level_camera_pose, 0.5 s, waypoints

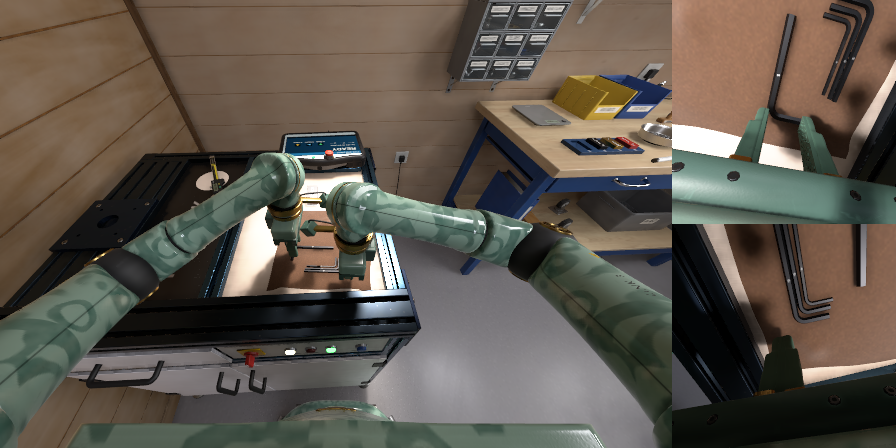R 29 455 250, -1 100 0, 3 0 100, 0. L -102 450 325, 0 100 0, -2 0 -100, 34. Base. Head 0 49. Camera 1386, 0 75 66, 100 0 0
R507614313499600500503500600000 L474612331500600500498500400034 B500500500 E500500

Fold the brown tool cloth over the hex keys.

R497614313500600503503497600000 L467612320500600500498500400048 E501500
